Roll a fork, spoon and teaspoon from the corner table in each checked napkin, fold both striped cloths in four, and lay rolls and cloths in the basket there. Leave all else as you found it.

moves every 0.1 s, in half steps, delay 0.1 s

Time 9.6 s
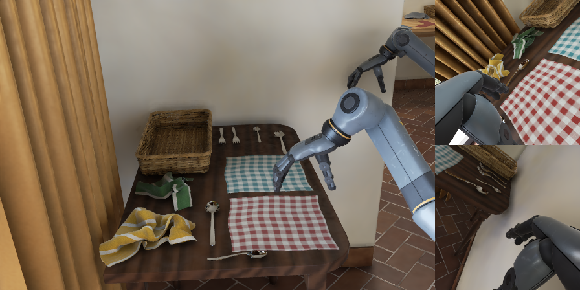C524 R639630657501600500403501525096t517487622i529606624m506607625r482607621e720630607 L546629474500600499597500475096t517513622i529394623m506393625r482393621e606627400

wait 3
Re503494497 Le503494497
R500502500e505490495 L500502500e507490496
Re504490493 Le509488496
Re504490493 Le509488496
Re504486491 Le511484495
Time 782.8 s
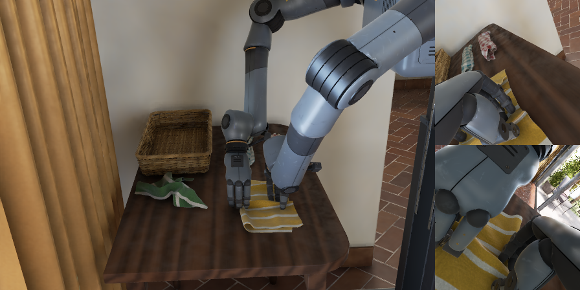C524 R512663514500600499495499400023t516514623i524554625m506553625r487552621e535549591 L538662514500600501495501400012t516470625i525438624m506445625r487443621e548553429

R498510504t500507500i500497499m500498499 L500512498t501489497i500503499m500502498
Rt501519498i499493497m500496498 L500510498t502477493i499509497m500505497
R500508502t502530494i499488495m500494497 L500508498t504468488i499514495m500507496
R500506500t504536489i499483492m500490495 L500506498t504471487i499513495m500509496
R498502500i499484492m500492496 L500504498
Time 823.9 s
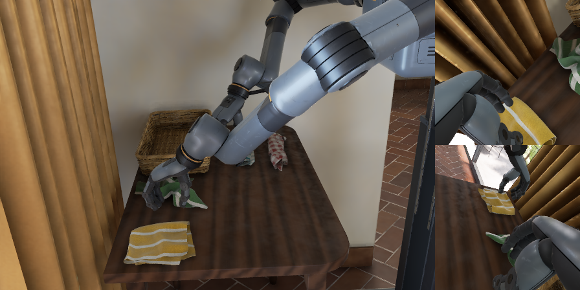C524 R504632546501600500426500433037t516520624i526573625m506573625r485574621e559541632 L466643485499600502597501476041t517482624i526424624m506424625r485423621e546545427

R500502538500532500500 L518490516498518500500
R500504538500532500500 L518490516500516500500
R500504534500530502500 L520492514500516500500
R498502534500530502500 L520492514500518500500
R498502536500532500500e515502508 L518492514498518500500
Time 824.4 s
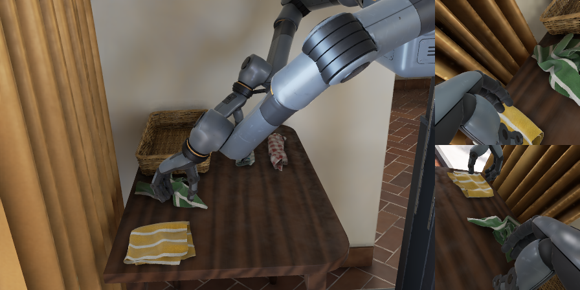C524 R504633556500600500409500458037t516520624i526573625m506573625r485574621e567545636 L472640490500600501592501460041t517482624i526424624m506424625r485423621e546542426

R500504536500532500500e511498507 L518490514498516498500
R500504536500530500500e513502507 L518492514500516498500
R500504536500530500500 L518490514500516500500
R501502524500520500500 L513494509500512500500
R501500508
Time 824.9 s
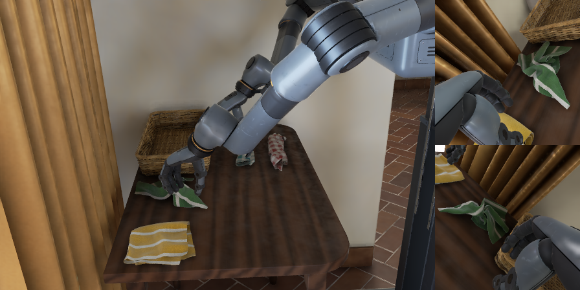C524 R503634566500600500401500487037t516520624i526573625m506573625r485574621e571545638 L477638494500600500584500446041t517482624i526424624m506424625r485423621e546537425

hold
hold
hold
L503500510498512502500t500498500m500502500r500501500
L506500519498524502500t500497500m500501500r500503500
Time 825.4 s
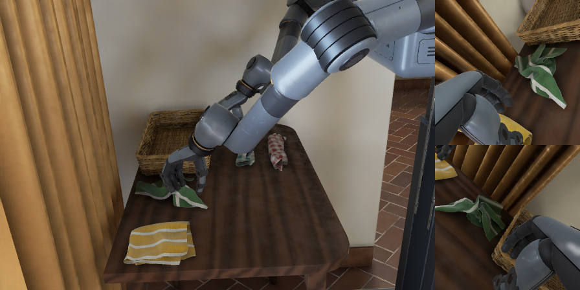C524 R503634567500600500401500489037t516520624i526573625m506573625r485574621e571545638 L477638494500600500583500444041t517482624i526424624m506424625r485423621e546537426

L506502521498528502500t500490499i500505500m500503500
L504502520498528504500t500499500i500500501m500501500
L506504519498528504500t500502500i500501500
L506502517496530504500
L506504517496530504500
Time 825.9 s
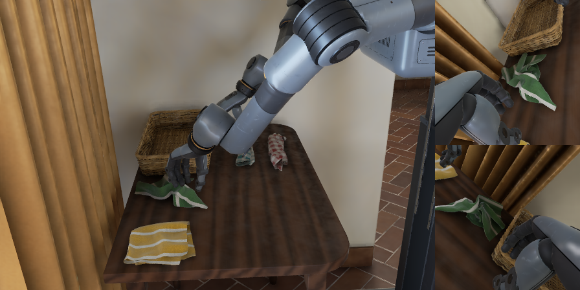C524 R504634567500600500401500489037t516520624i526573625m506573625r485574621e571545638 L479638499497600499566502425035t517478623i526426625m506427625r485426621e543535430

L506506517498528504500
L506508517498528502500
L506506517498528502500
L506508517498528504500
L506510517498528504500
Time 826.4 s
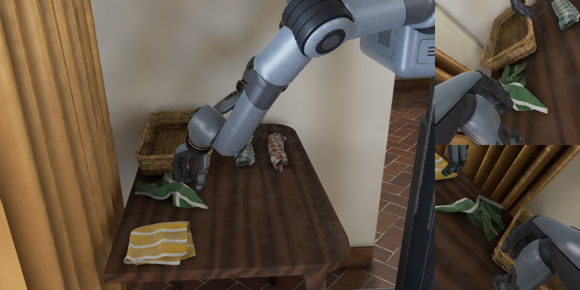C524 R504634567500600500401500489037t516520624i526573625m506573625r485574621e571545638 L480640505492600498540502408037t517480623i526427624m506426625r485426621e539533438

L506510517498530504500
L504510518498530504500
L504512516496528502500
L506512515496528502500
L506514517498528504500
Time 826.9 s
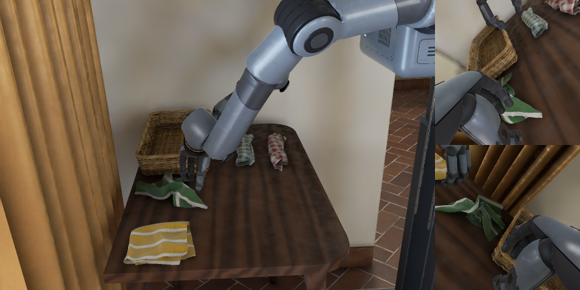C524 R504634567500600500401500489037t516520624i526573625m506573625r485574621e571545638 L481643509488599499516501401037t517480623i526427624m506426625r485426621e536534444

L506516517498528504500
L506524515496528504500
L504530514494528505500
L504538514494528503500e502544534
L504536516496526502500e505550530
